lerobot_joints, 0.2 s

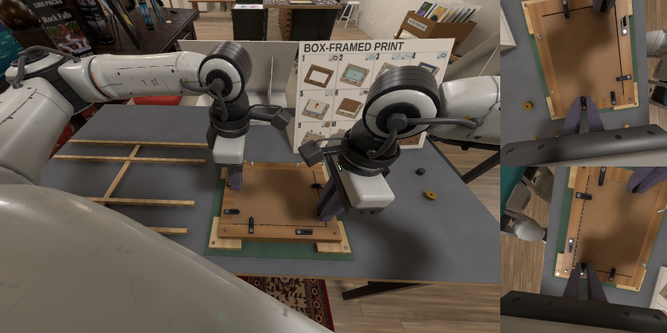R joints 107 20 -102 109 -77 79 -30, 373 -32 52, 0 0 -100, 89 45 0, 14. L joints 87 49 -80 125 -87 98 9, 359 177 52, 0 0 -100, -92 -38 0, 14. Torso joints 306. Base. Camera 139 34 420, 58 28 -77, 44 -90 0
{"right_j1.pos": 106.7, "right_j2.pos": 19.6, "right_j3.pos": -101.7, "right_j4.pos": 109.2, "right_j5.pos": -76.8, "right_j6.pos": 79.4, "right_j7.pos": -29.9, "right_grip.pos": 11, "left_j1.pos": 86.6, "left_j2.pos": 48.6, "left_j3.pos": -79.9, "left_j4.pos": 124.9, "left_j5.pos": -87.4, "left_j6.pos": 97.7, "left_j7.pos": 8.9, "left_grip.pos": 11, "t1.pos": 305.7, "forward.pos": 0.0, "left.pos": 0.0, "turn_left.pos": 0.0}

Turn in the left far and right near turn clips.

{"right_j1.pos": 106.6, "right_j2.pos": 19.6, "right_j3.pos": -101.7, "right_j4.pos": 109.3, "right_j5.pos": -76.8, "right_j6.pos": 79.4, "right_j7.pos": -30.2, "right_grip.pos": 11, "left_j1.pos": 86.6, "left_j2.pos": 48.6, "left_j3.pos": -79.9, "left_j4.pos": 124.9, "left_j5.pos": -87.3, "left_j6.pos": 97.7, "left_j7.pos": 8.5, "left_grip.pos": 11, "t1.pos": 305.7, "forward.pos": 0.0, "left.pos": 0.1, "turn_left.pos": 0.0}
